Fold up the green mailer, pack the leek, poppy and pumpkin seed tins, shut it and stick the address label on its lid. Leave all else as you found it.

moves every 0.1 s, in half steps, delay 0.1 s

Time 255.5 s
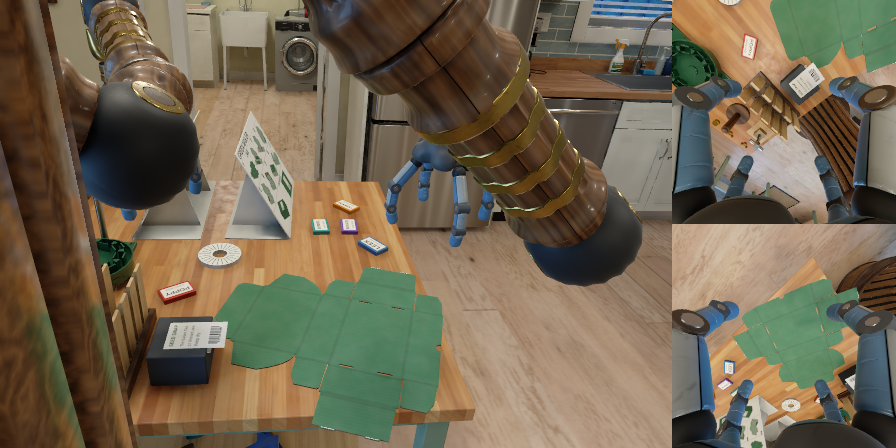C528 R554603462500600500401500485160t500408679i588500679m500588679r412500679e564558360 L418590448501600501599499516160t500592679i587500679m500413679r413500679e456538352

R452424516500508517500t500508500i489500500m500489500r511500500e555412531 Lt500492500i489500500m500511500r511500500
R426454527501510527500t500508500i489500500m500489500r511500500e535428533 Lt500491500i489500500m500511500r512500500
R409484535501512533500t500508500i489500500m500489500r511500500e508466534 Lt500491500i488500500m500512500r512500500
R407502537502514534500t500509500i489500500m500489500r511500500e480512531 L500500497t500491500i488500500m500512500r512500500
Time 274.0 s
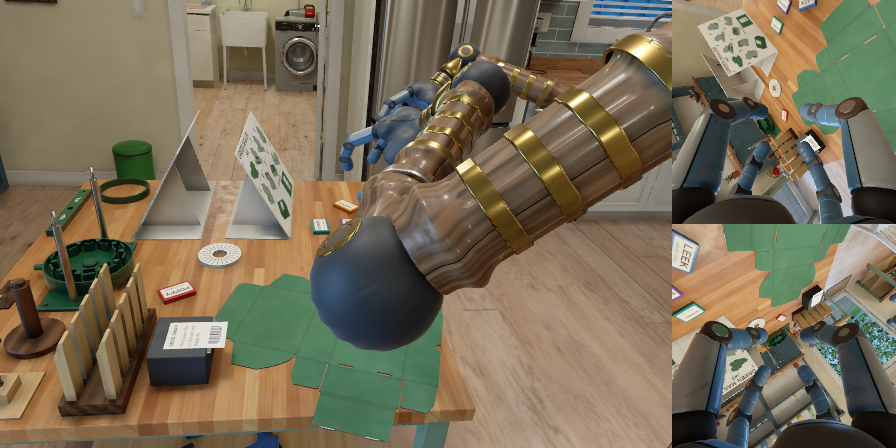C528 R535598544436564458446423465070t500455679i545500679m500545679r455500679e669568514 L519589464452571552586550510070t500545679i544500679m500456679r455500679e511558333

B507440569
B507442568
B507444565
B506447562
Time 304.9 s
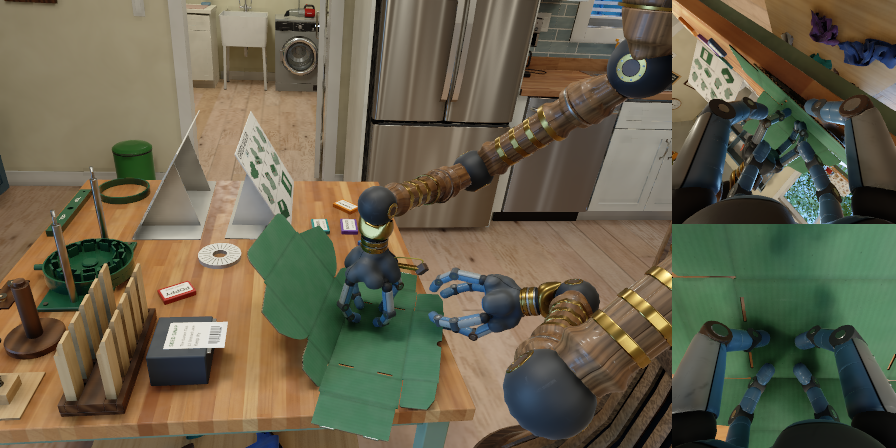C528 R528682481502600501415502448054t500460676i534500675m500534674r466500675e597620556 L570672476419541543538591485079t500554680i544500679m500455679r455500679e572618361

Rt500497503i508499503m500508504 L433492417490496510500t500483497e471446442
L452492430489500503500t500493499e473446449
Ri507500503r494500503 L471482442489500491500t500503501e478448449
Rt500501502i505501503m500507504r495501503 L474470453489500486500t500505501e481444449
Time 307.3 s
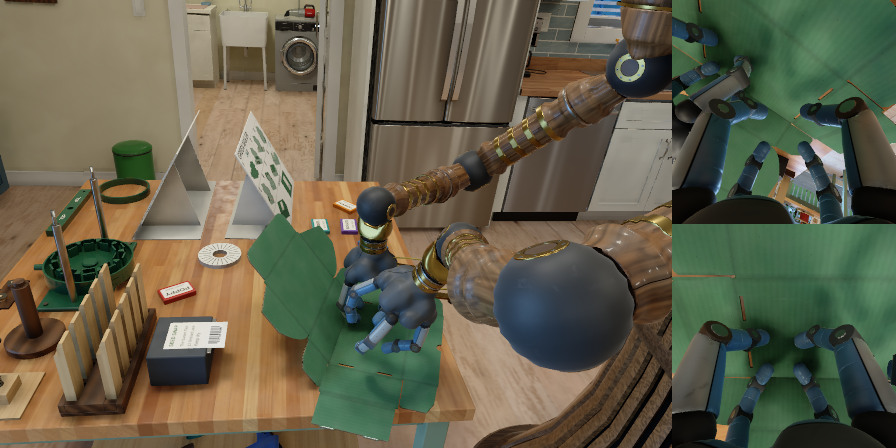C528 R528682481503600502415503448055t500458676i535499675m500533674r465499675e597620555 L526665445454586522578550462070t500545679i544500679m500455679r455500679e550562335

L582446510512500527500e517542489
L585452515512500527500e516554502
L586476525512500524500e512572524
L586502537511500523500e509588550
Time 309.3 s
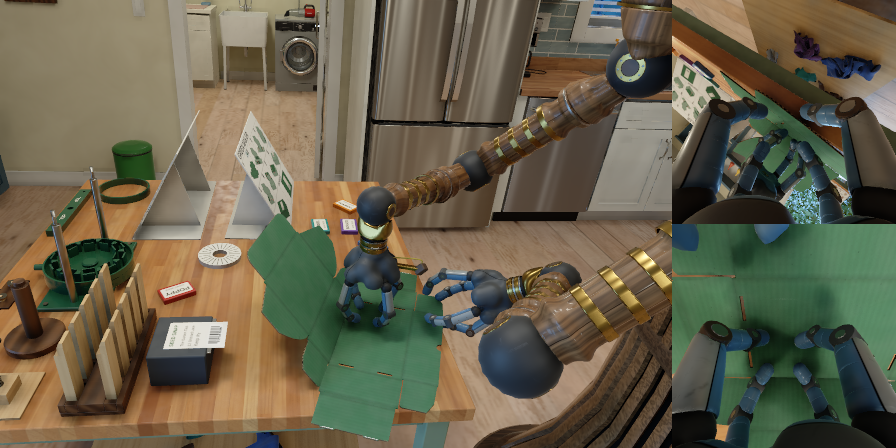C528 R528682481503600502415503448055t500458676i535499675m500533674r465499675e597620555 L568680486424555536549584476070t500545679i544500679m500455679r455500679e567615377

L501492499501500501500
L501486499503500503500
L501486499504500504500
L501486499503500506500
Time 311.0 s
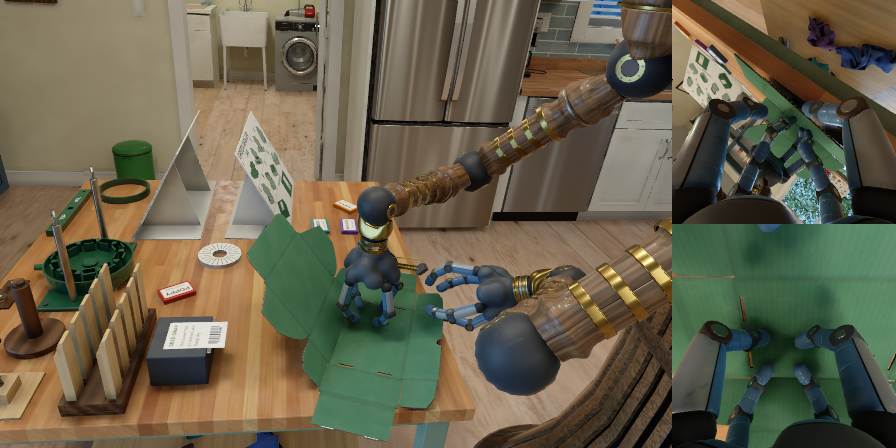C528 R528682481502600502415503448055t500459676i535500675m500533674r465499675e597620555 L569672485420545539541589482070t500545679i544500679m500455679r455500679e566614376

Rr494501503 L500488500500502506500
Rt500499502i506501503m500508504 L496482499503502509500t500492497
L492486497505500514500t500493498
L490492490507500516500t500495498
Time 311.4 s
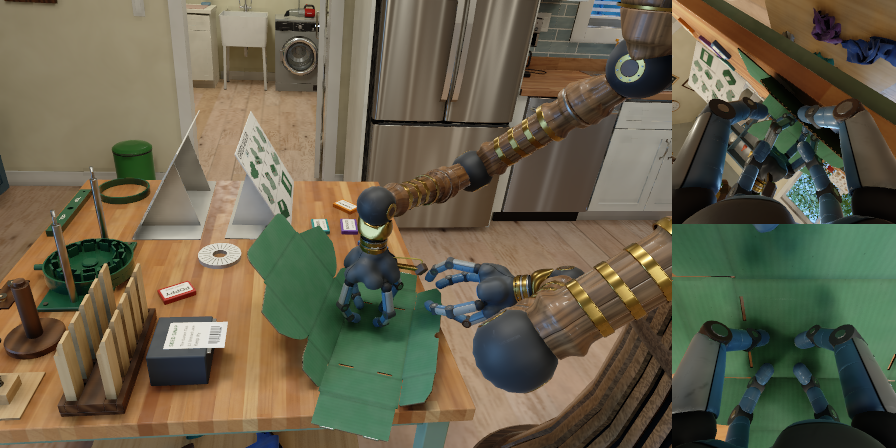C528 R528682481503600502415503448055t500458676i535499675m500533674r465499675e597620555 L568670485418540540536592483065t500540678i544500679m500455679r455500679e565614377

L492498472507500516500t500496498
L488500453507500513500t500497499e506500460
L487502443504500510500t500498499e511502439
L485502439503498506500t500499499e502492442
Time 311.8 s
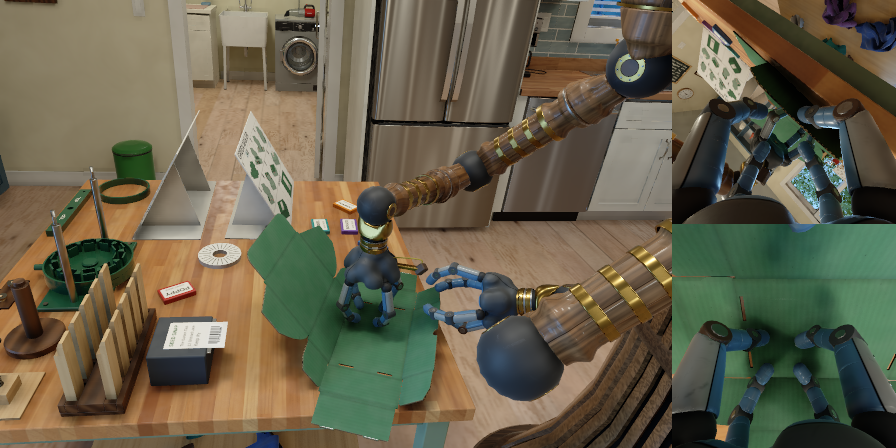C528 R528682481502600502415503448055t500459676i535499675m500533674r465499675e597620555 L566669478414529542527596487065t500540678i544500679m500455679r455500679e566613373

L484500438t500500499e489480452
L481500437499500499500t500500499
L475496440494500494500t500499500
L473492443495498489500t500499500e493464429
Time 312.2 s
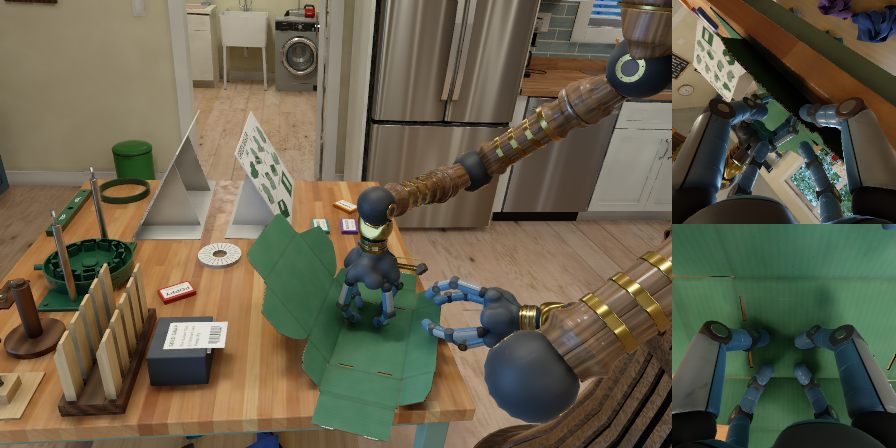C528 R528682481502600502415503448055t500459676i535499675m500533674r465499675e597620555 L562669464415530543527595487069t500544678i544500679m500455679r455500679e564607359

L471492444493498484500e501466418
L471490450492498486500e498462429
L481494469493500490500
Lt500495499
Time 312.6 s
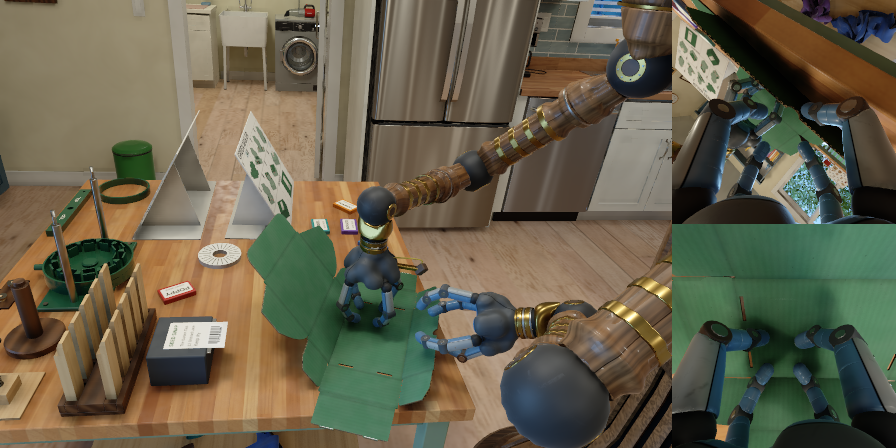C528 R528682481502600502415503448055t500459676i535499675m500533674r465499675e597620555 L558668455418540540536592483072t500547679i544500679m500455679r455500679e563602347

Lt500494499
hold
L493496498499498499500t500494499
L479488493493500487500t500494499
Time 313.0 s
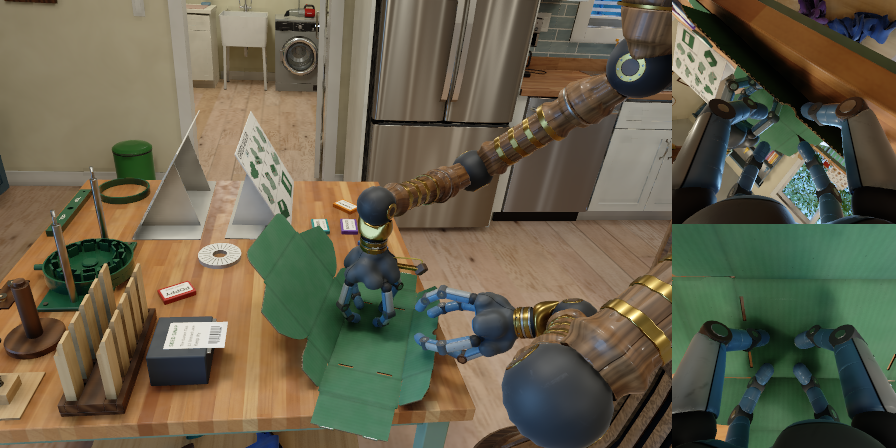C528 R528682481502600502414503448055t500459676i535499675m500533674r465499675e597620555 L558668454418541540537591482071t500546679i544500679m500455679r455500679e563600345

L466478485488500476500t500493499
L457472478485500473500t500493498
L451474475486500474500e472420463
L445478475486500474500e471414470
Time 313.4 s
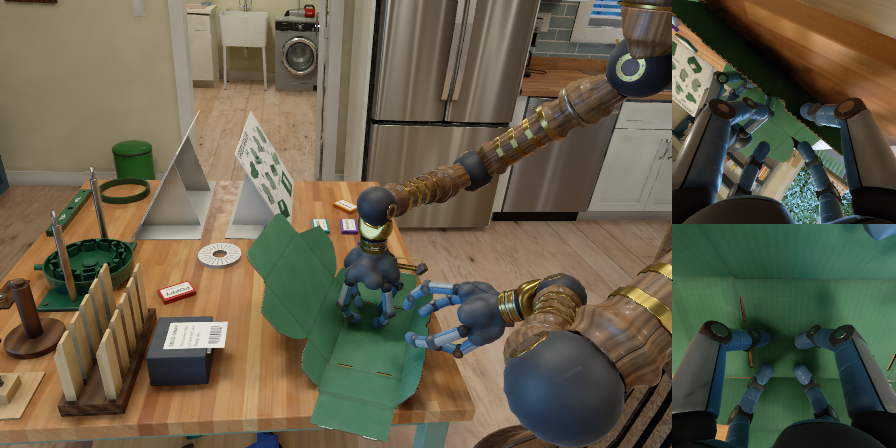C528 R528682481502600502414503448055t500459676i535499675m500533674r465499675e597620555 L550663450428560535554580474069t500544679i544500679m500455679r455500679e558586337

L442484475486500474500e474414473
L442492478488500476500e478420480
L442498481488500476500e479422487
L439504486488500476500t500497499e477424497
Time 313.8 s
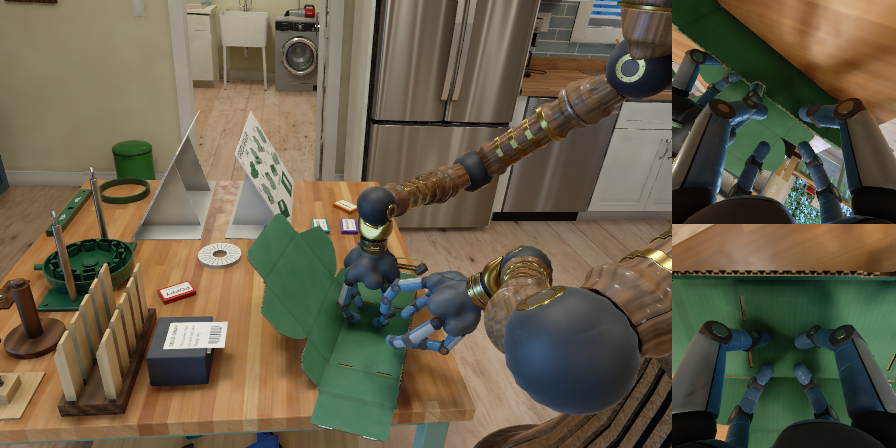C528 R528682481502600502414503448055t500459676i535499675m500533674r465499675e597620555 L538662445440575529567566467067t500542678i544500679m500455679r455500679e553569333

L438508493489500477500t500498499e476432512
L441516502489500477500t500499499e474442525
L449520508490502479500e477456534
L465514507t500501501
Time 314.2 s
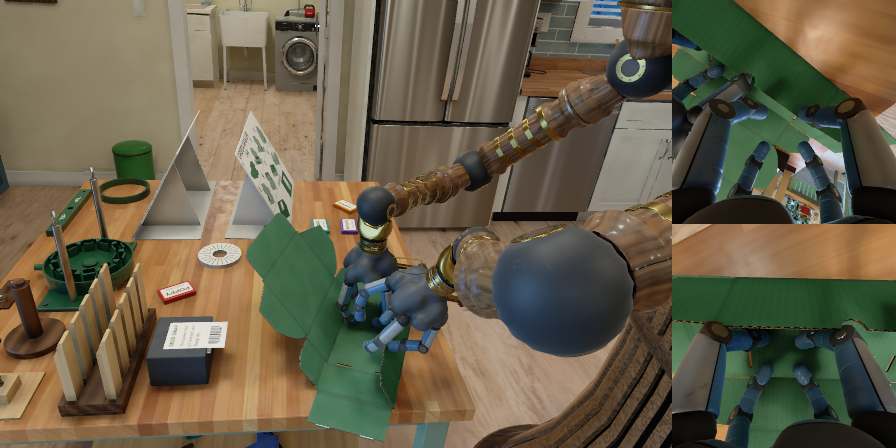C528 R527682481503600502415503448054t500459676i535501675m499533674r464498675e596620555 L528665444455586522577551462067t500542677i544500679m500455679r455500679e548556338

Ri507499503m501509504r494502503 L479510504499500499500t500501502
Rt500498502i508499503m501510504r493502503 Lt500500502
Rt500497502 L487510501t500500502
L489506497503500503500t500505502i505500500m500496500r496500500
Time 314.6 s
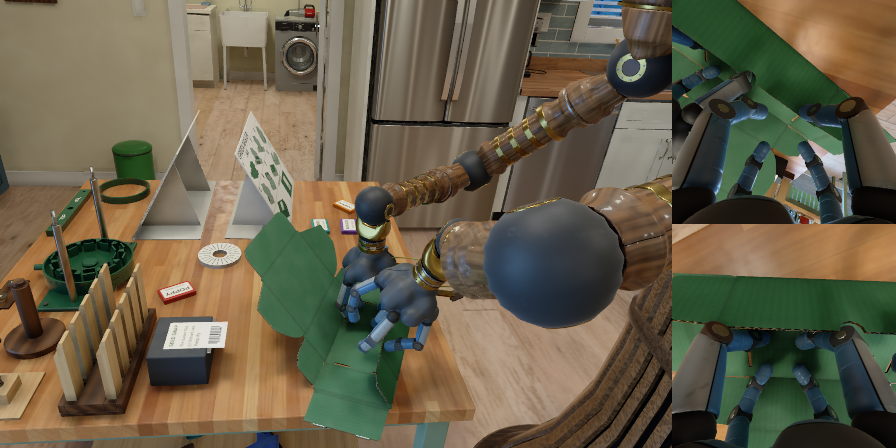C528 R527682481503600502414503448054t500459676i535501675m499533674r464498675e596620555 L527665445457588521579548461068t500543678i544500679m500455679r455500679e547554339

Ri509499503r492502503 L488486479509496492500t500512502i510500500m500490500r490500500
Rm501511504 L491466459515492478500t500520501i515500500m500485500r485500500
Rr492502504 L499452450517490472500t500524499i517500500m500482500r482500500e531430428
Rt500498502i507498503m501508504r494501503 L499450450517490469500t500526498i518500500m500482500r482500500e532422433
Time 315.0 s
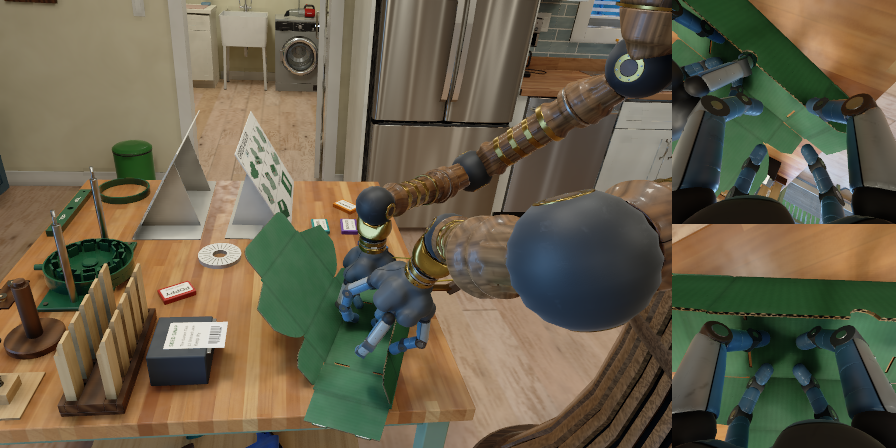C528 R528682481502600501414503449054t500460676i535502675m499534674r464499675e597620555 L526660439467591525586540468096t500560680i556500679m500444679r444500679e550549332

Rt500499502i505498503m501506503r496501503e521514499 L494456453519492468500t500526497i519500500m500482500r482500500e535426441
Rt500500502i504498502m501505503r497501502 L487464457520496469500t500515499i519500500m500481500r481500500e533436451
Ri503498502m501504503r498501502 L475476460522498471500t500509501i519500500m500481500r481500500e535474452
Re518514499 L465488464524500474500t500507502i518500500m500481500r481500500e540522444
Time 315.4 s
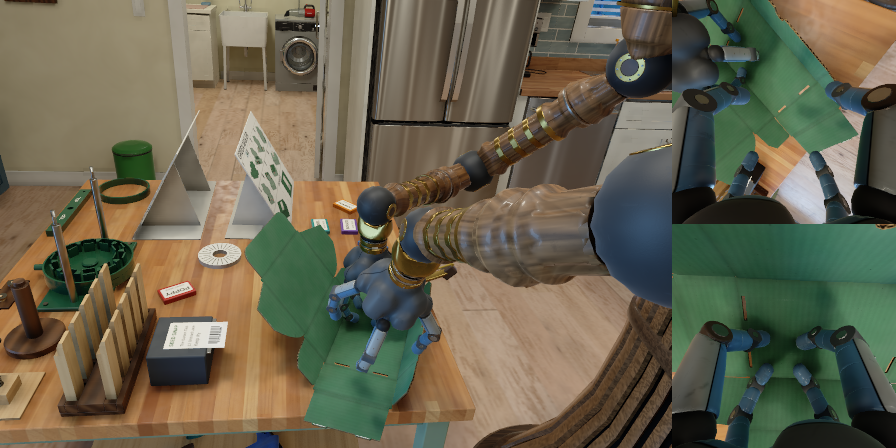C528 R528682481502600501414502449054t500460676i535502675m499534674r464499675e597620556 L524651428488592538595522478149t500588678i581500679m500419679r419500680e559533317

Rr497501502 L461494465526500475500t500510501i518500500m500482500r482500499e546572441
R503536497i504498502m501505503 L458496465527500474500t500515500i518500499m500482499r482500499e552608444
R507512504487500507500t500499502 L458498463527502474500t500516499i518500499m500483499r483500499e549616458
R511486511479500510500r496501502 L460498464527502474500t500511500e536602479
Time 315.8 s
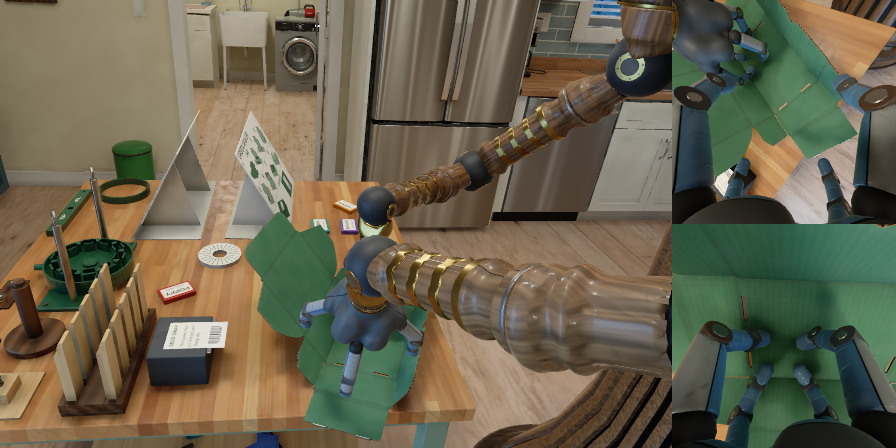C528 R528682481502600501414502448054t500460676i535502675m499534675r464499675e597620556 L516649422503585553598509480183t500602679i601500679m500399679r399500679e566545307

R515476519470500512500t500497502i503499502m501505502r495500502 L464498471527500474500t500503500i506500500m500494500
R522474526464500512500t500495502i507500502m500507502r493500502 L468498475527498474500t500501500
R525478529463502511500i506500502r494500502 L475504485526498475500
R518484524469502508500 L482510493522496479500
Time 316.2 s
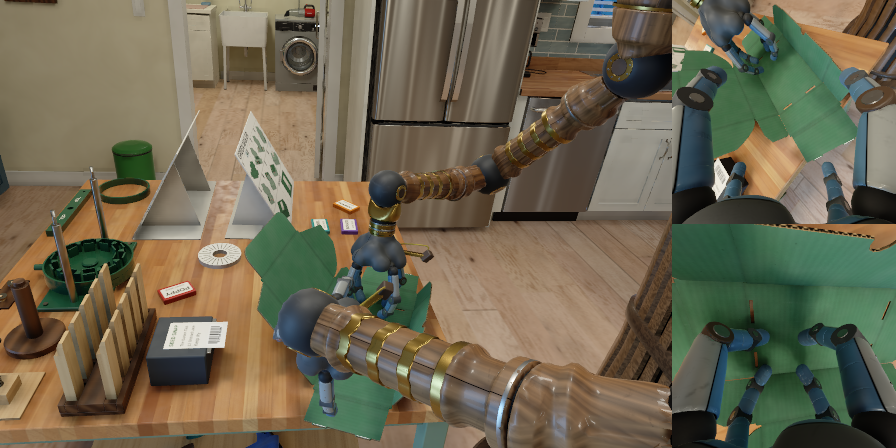C528 R531678484494598479415484450065t500457678i542500678m500542678r458500678e613625563 L508649416519570569598493480195t500609679i610500679m500390679r390500678e573566304

R507492513 L492510500511496489500
hold
R501502499499500499500
hold
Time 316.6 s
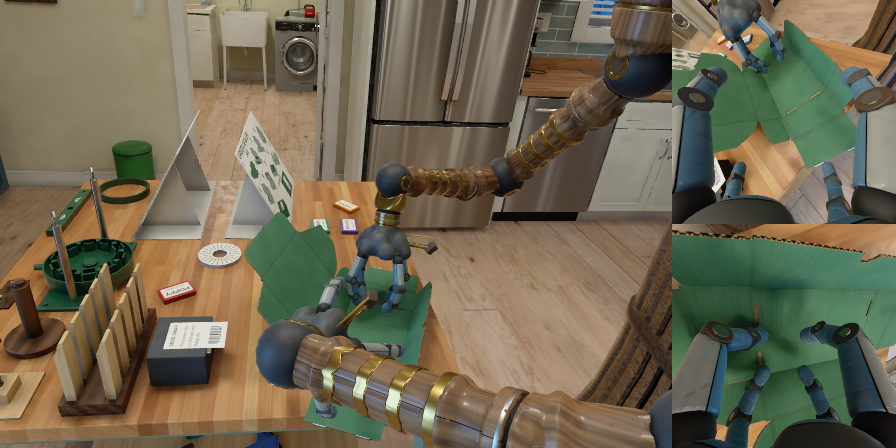C528 R532676486492595469415477453069t500456679i544500679m500544679r456500679e624627565 L506650416523563574597487481195t500610679i610500679m500390679r390500678e574574307

hold
R504496504499500501500 L503498500501500499500
R507494510491500503500 L500500500506498494500
R512492519480500505500 L493506501514496486500
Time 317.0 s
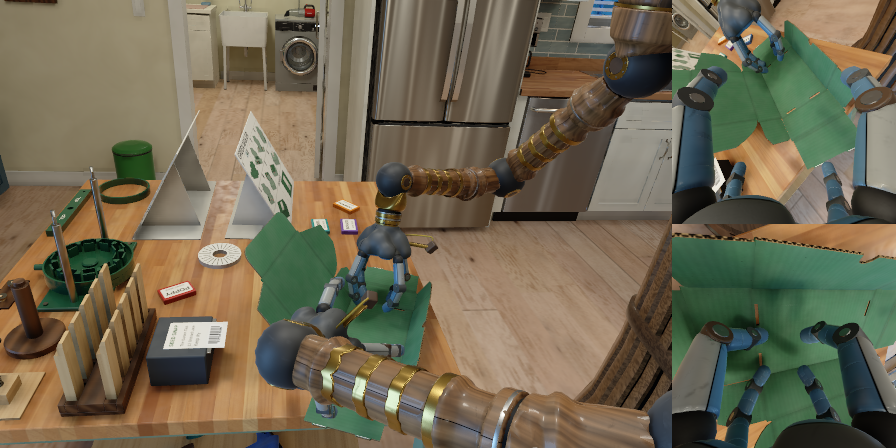C528 R533675487491594466415475454069t500456679i544500679m500544679r456500679e626628566 L506650415523561576597486481195t500610679i610500679m500390679r390500678e574575308

R515488524472500508500 L486514505522492479500
R519484526466502508500 L482516507524492476500
R519482526466502508500 L480518505526492475500
R518484524464500509500 L480516505526490475500
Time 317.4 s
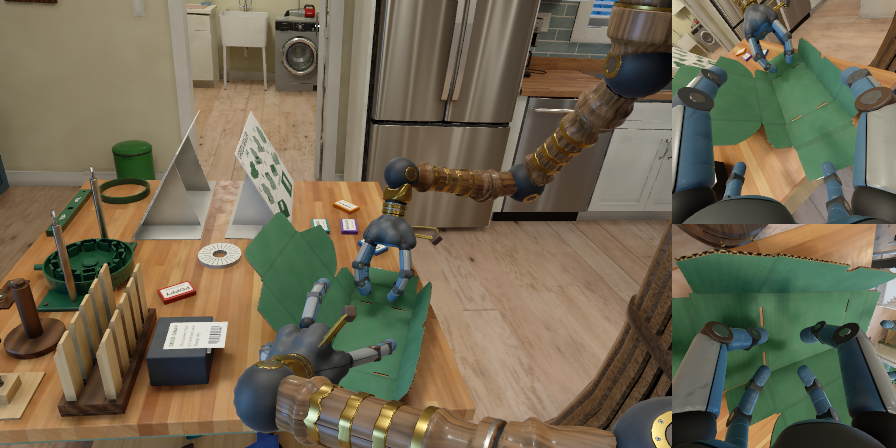C528 R535672491485584448416462461069t500456679i544500679m500544679r455500679e639631566 L503651417528545585595474483195t500610679i610500679m500390679r390500679e574585313

R517488526464500509500 L482518507524490476500e496568562
R517506523467502507500 L482516507524490476500e496572571
R515524519473502507500e540502498 L484518507524492476500e493560573
R511540511484500504500e518486522 L491512506514494486500e492534549
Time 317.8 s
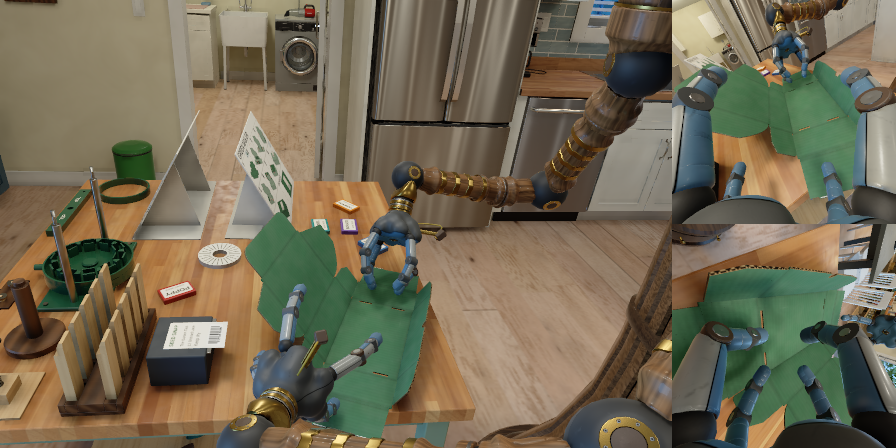C528 R538671495480568429419448473069t500456679i544500679m500544679r455500679e654634562 L498654418528523593590460483195t500610679i610500679m500390679r390500679e573599326

R506546506e498480530
R503530500e491488517 L501498499
Re491498506 L503498497500500500500
R500512500t500493503r496496502
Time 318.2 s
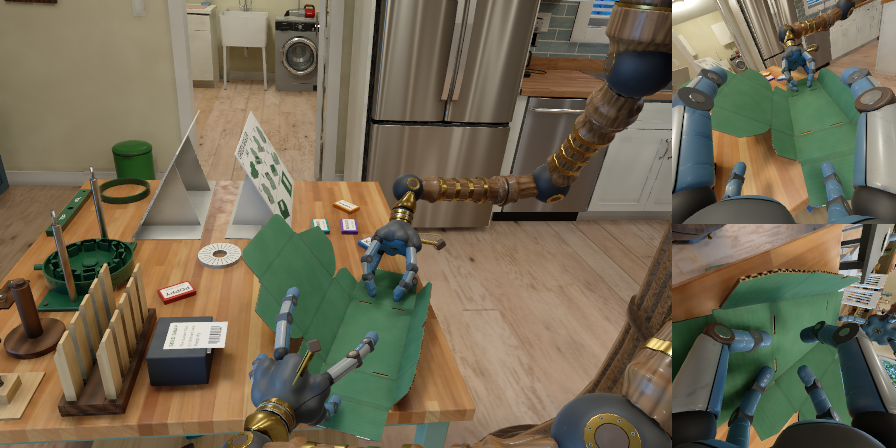C528 R539677496479564426420446476063t500462677i544500679m500544679r458504677e657631567 L498655418527518595589457483195t500610679i610500679m500390679r390500679e573603331

Rt500491503r496494502 L499500501
Rt500489503r495494502
Rt500488504r494493502 L503498509
Rt500487504r493492502 L512498544
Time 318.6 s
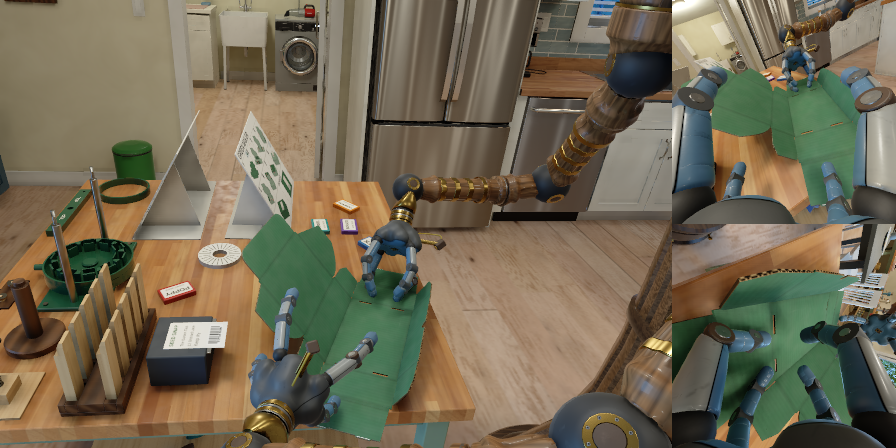C528 R539677496479564426419446476063t500461677i544500679m500544679r459504678e657631567 L497655418527517595588457483195t500610679i610500679m500390679r390500679e573603331

Rt500486504r493491502 L523500584e504516516
Rt500485505r492491503 L528500601e503516520
Rt500484505r491491503 L527498599500500503500e501516521
Rt500483505r491490503 L528496581503502511500e504518516
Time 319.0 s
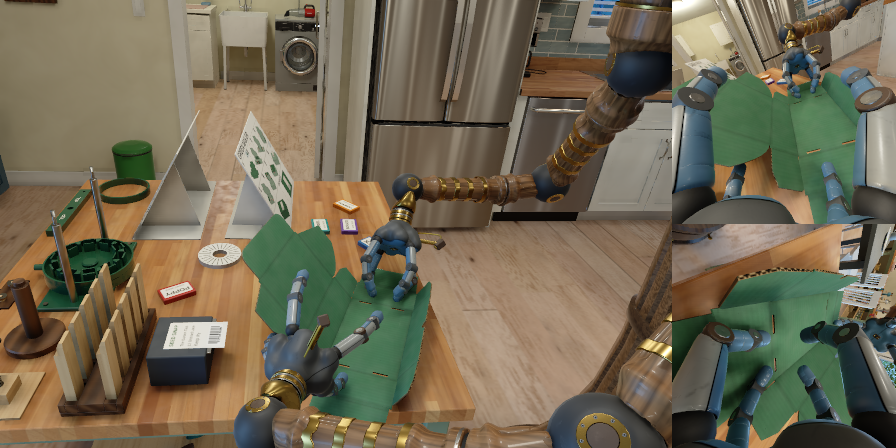C528 R539677496479564426420446476065t500460677i544500679m500544679r458503678e657631567 L502655436527518595588457482195t500610679i610500679m500390679r390500679e574606334

Rt500483505r490490503 L530494557507504518500e511518509
Rt500482505r489490503 L528492529509504527500e518518496
Rt500481505 L525490506509504533500
Rt500480505r488490502 L524490496509506533500
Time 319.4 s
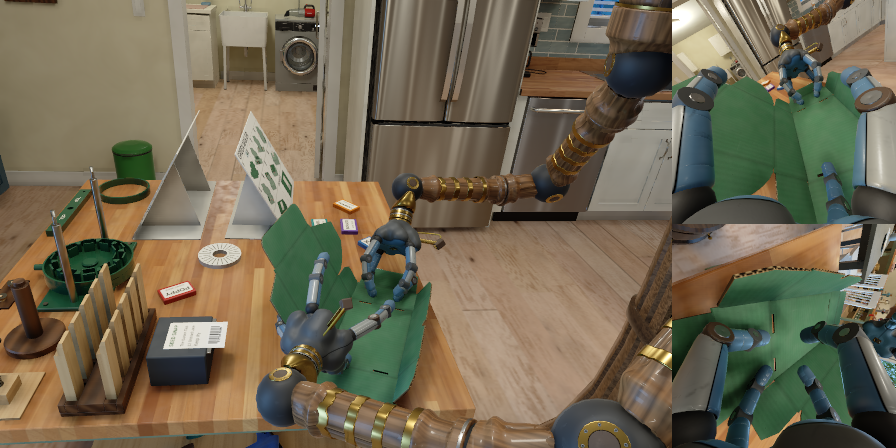C528 R539677496479564426420446476065t500459677i544500679m500544679r458502678e656631567 L507654446527518595594473478195t500610679i610500679m500390679r390500679e576610335

Rr488489502 L524490496509506533500
Rt500479505r487489502 L525492498511506534500
Rt500478505 L527492496511508534500e523512489
Rr486490503 L535494493509508533500e526512486
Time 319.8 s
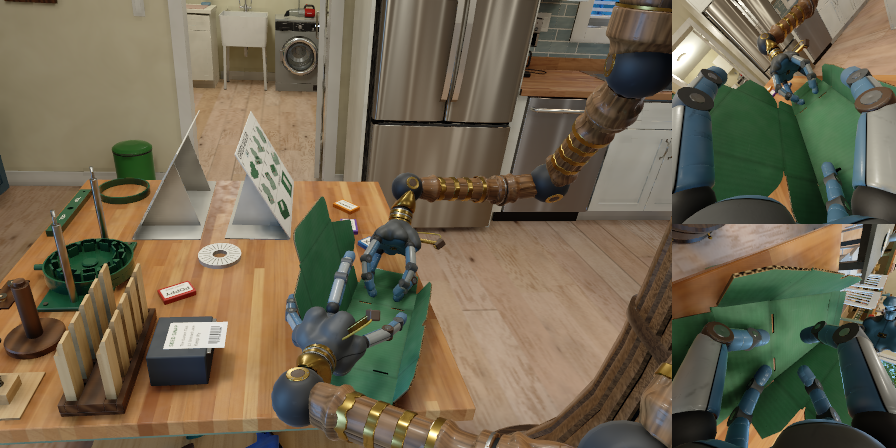C528 R539676496479564426420445475066t500459678i544500679m500544679r458501678e656631567 L513653445527517595596500473195t500610679i610500679m500390679r390500679e583614332

Rt500477505 L541496491509506533500e537518484
Rr485490503 L550500488509506533500
L554504487508508534500
Rr484490503 L553506488509508533500
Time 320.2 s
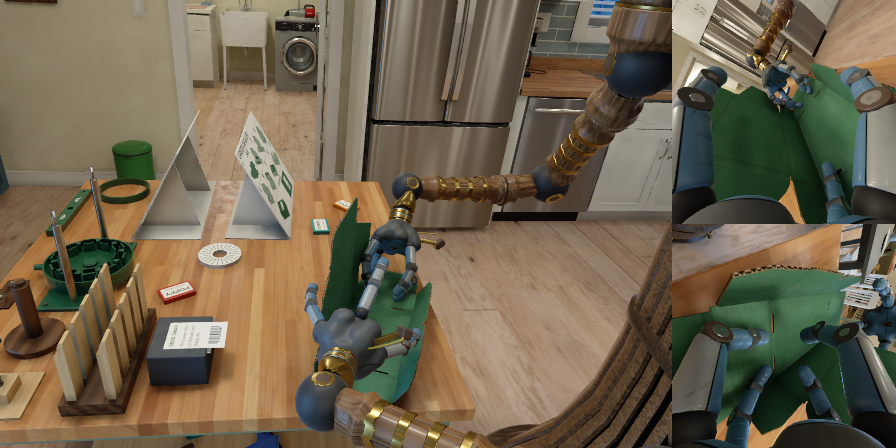C528 R539676496479564426420445475067t500458677i544500679m500544679r458500678e656631567 L522652443527517595592526470195t500610679i610500679m500390679r390500679e591618328

L544512491509508533500
Rr483490503 L524524493509508533500m501501500e523516506
Rt500477505 L503532494508506528500e500508514
Rr482490503 L477522497503502511500
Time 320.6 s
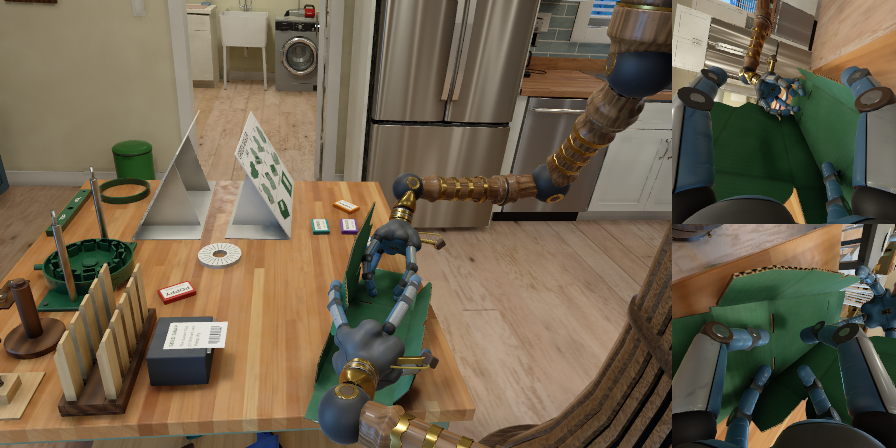C528 R539676496478564426420445475066t500458677i544500679m501544679r457500678e656631567 L529656441527517595580550468195t500610678i610500679m500390678r390500679e601624327

Rm499502500 L462510498496500496500m501501501
L459502498493498484500
Rt500477506r481491504 L465500498493496479500t500499501
L482508501496496484500
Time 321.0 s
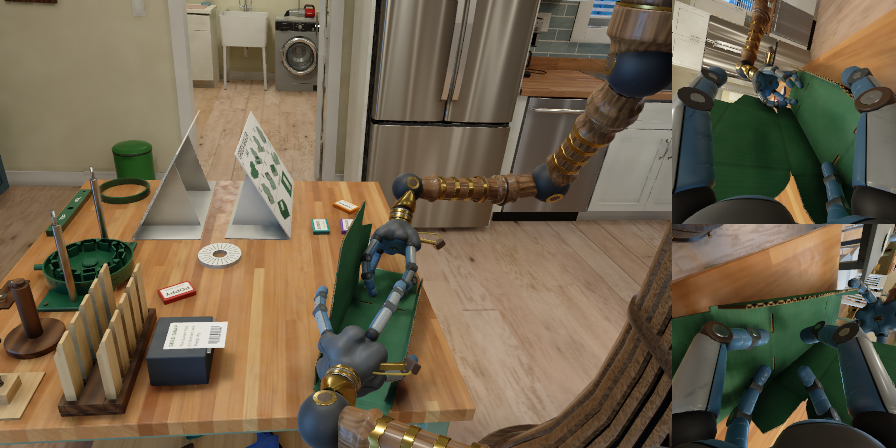C528 R539676496479564426420445475068t500457678i544500679m500545679r458499678e656631567 L522659440528517594583544467195t500610678i610500679m501390679r390500679e595622330

Rm500499500r480492504 L494518500
Rt500477505r480492504 L501516501r495501499
Rr479492504 Lm499500500r491503497
Lt500499500r488504496
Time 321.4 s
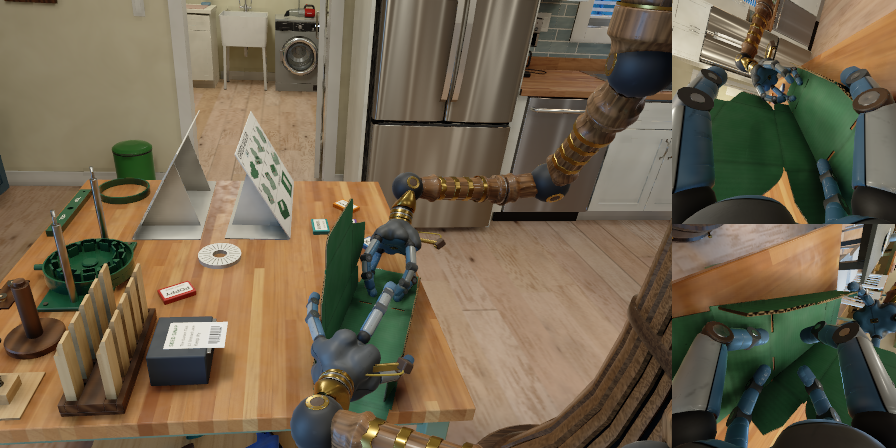C528 R539676496479564426420445475068t500457678i544500679m500545679r457499678e656631567 L520660439527518595586540468195t500610679i610500679m501390679r399497682e592621332

Lr486504495
L504508504r484505495
Rr478493504 L504512504r482505494
L504516504r480506493
Rt500477504 L503516506r477506491
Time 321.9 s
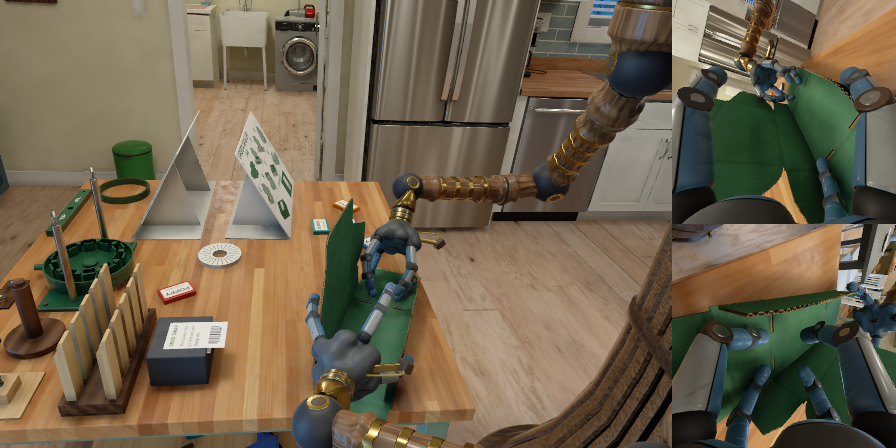C528 R539676496479564426420445475068t500457678i544500679m500544679r457499679e656631567 L520661439527518595585541468195t500609679i610500679m500390679r401497683e593621331

Rr477493504 Lr474507490
Lr471507488
Lr468508486
R504514504 Lr466508485
R507490518497500497500t500478504r476494503e502476534 Lr464508483
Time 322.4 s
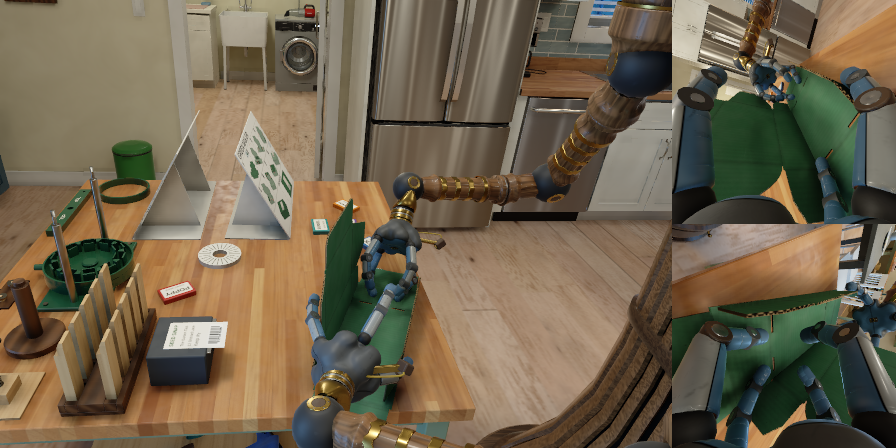C528 R539676496478564427420445476068t500456678i544500679m500544679r456499679e656631567 L520661439526519595585542468195t500610679i610500679m500390679r403497683e593621332

R511466540496502499500t500480504r477494503e509462552 Lr462509482
R517468567493502501500t500488502e528466543 Lm500500499r460509480e491498506
R520480584489504503500t500506500r501500500e536460543 Lr458509479
R523488592487504504500t500516498r516505498e535446553 Lm501500499r456508477
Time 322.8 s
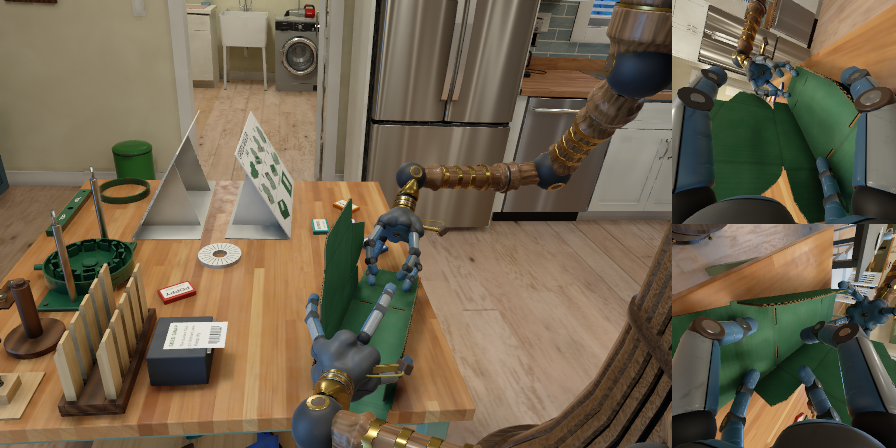C528 R542670506477561424420444479088t500437682i545500679m500544679r434494682e659625575 L519661439526519595585542468195t500610679i610500679m500391679r402499683e592621331

R520490587489504503500t500517497r520506497e529450547 Lr455508476
R510494554493502501500e515474524 Lr454508475
R504498516r508502498 Lr453508474
Lm500500501r452508473
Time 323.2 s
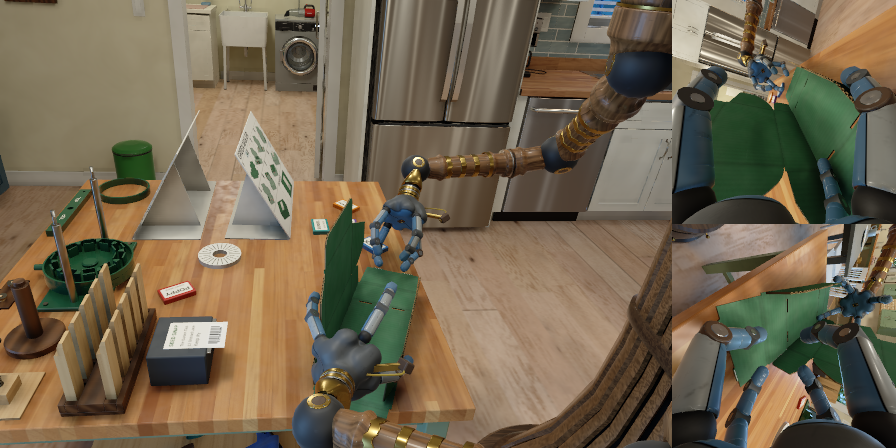C528 R545669521474556421421441485070t500454679i545500679m500544679r454500679e666616584 L520661440526518595585542468195t500610679i610500679m500390678r400499682e592621331

R500500497t500501500 Lr451508472
Lm500500501r450508471
hold
R500502500 Lr450508470
Lr449508469
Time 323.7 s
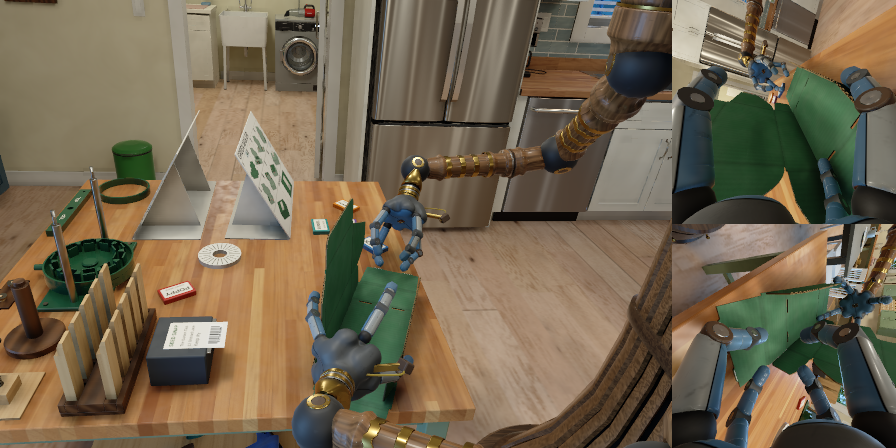C528 R545669521474556421421441484070t500455679i545500679m500544679r455500679e666616584 L520660440527518595585542468195t500610679i610500679m500390679r399499681e592621331

hold
hold
R476508507499506501500t500506500i495500500m500495500r505500500 Lr449509469
R453516515494510503500t500511500i489500500m500489500r511500500
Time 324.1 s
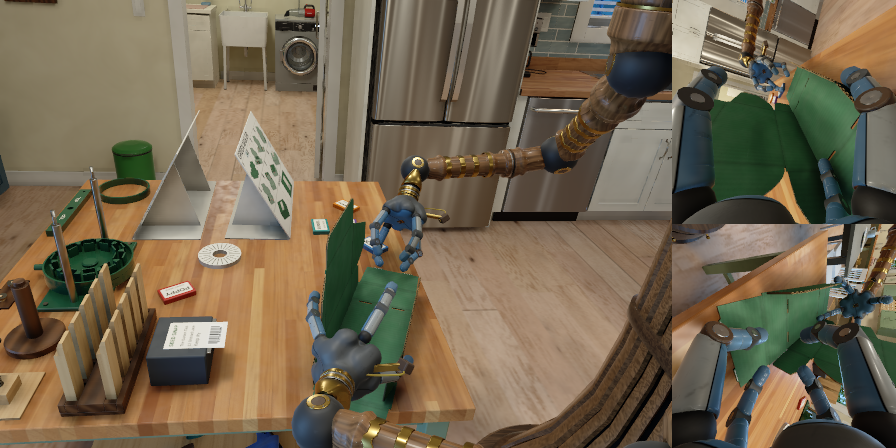C528 R544669521474556421421441485069t500455679i544500679m500544679r455500679e666616584 L520660440527518595585543468195t500610679i610500679m500390679r398499681e592621331

R446518513496510501500t500512500i488500500m500489500r511500500 Lm500501500
R447516512499512501500t500512500i488500500m500488500r512500500 Lt500500501
R449512511499512501500t500512500i488500500m500488500r512500500e472506494
R450510509500512500500t500513500i488500500m500488500r512500500
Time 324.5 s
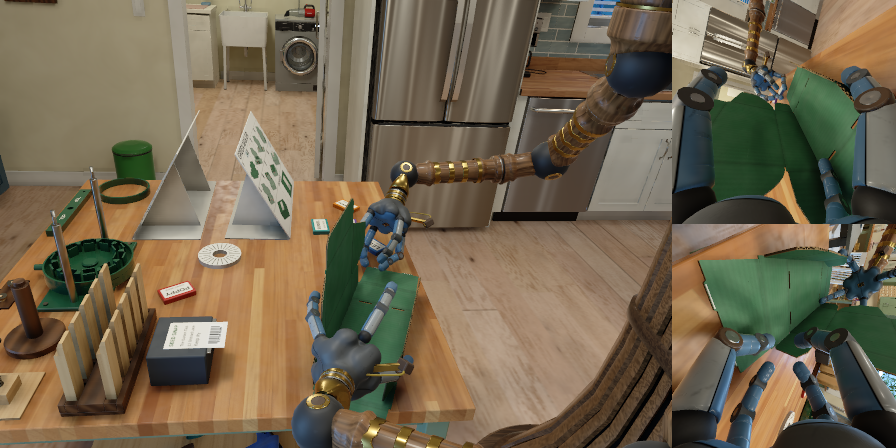C528 R532673524467553422420440493042t500470679i532500679m500532679r468500679e659619581 L520660440527518595585543468195t500611679i610500679m500391679r398500681e592621331

R448510501501512501500t500511500i487500500m500487500r513500500 Lt500499500
R445510486501510501500t500506500i494500500m500494500r506500500
R457508458501502501500t500503499i494500499m500494499r506500499
R480506433501494501500t500504499i495500498m500496498r504500498e465506492
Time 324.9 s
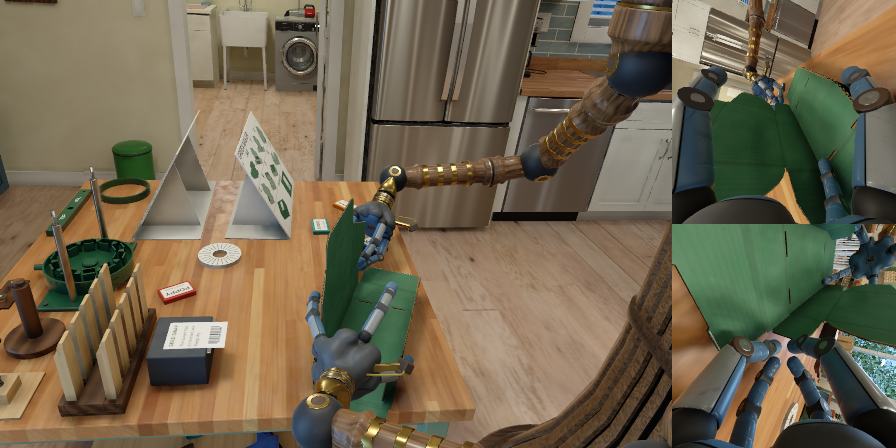C528 R520675522463553424420440498018t500482679i518500679m500520679r480500679e649621579 L520660440527518595585543468195t500611679i610500679m500391679r398500681e592621331

R528502437500486500500t500506497i493500497m500491496r509500496
R569500453500486500500t500509496i490499494m500488494r512500494
R574500450501498501500t500498501i503498502m500501501r500500501 Lr449509469
R559500437500512500500e568500498 Lt500500499
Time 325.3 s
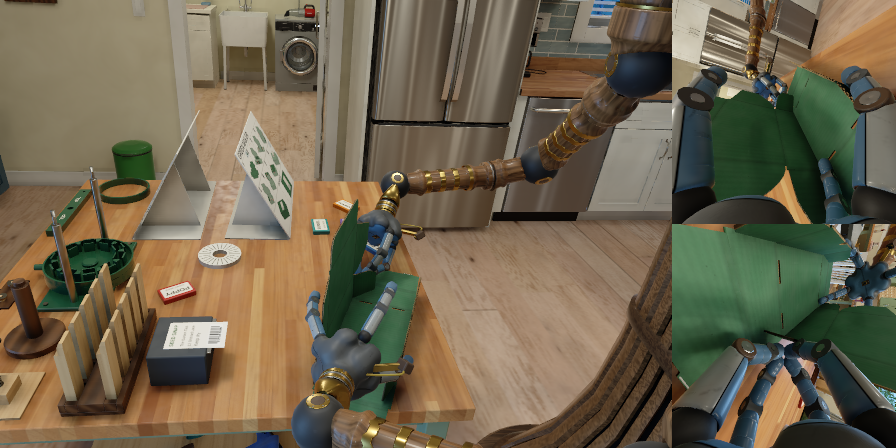C528 R530675509467553422421440492005t500488677i512501676m499512676r487500676e655623577 L520660440527518595585543468195t500611679i610500679m500391679r398500681e592621331

R534500434501524499500e554484515
R515502444501532499500i504500502e536478520
R501502449500534500500e522482517 Lt500500501
R498500460499530501500i503500502e510484516 Lt500499501
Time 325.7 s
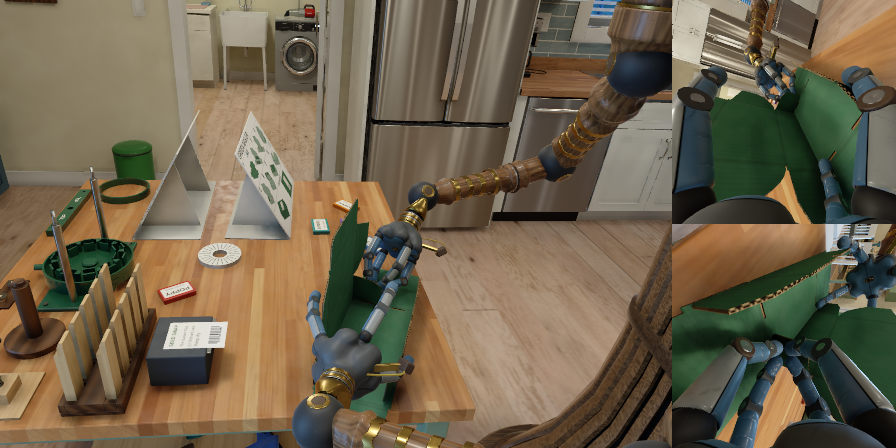C528 R534676497451554431421440509013t500484679i516500678m500517678r484500678e664619581 L520660440527518595585543468195t500611678i610500679m500391679r397500681e592621331

R520496500499506501500i503500502e507464535 Lt500498501
R546494545500482500500e512448547 Lt500497501m500499500
R553496572499470499500e508436554 Lr450510469
R550498583499468499500i500500499e496432554 Lt500498501
